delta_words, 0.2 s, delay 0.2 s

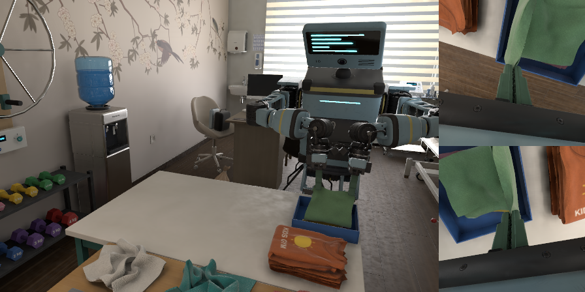R 363 456 1049, 0 98 -21, -35 -20 -91, 3. L 466 457 1006, -12 98 -17, 33 20 92, 2. Base. Camera 1420, 0 28 96, 100 -2 0

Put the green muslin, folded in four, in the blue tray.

R right 3 down 2 away 9 tipnear 1 tipleft 1 close 3 L right 3 down 2 away 9 tipaway 0 close 2 B500500500
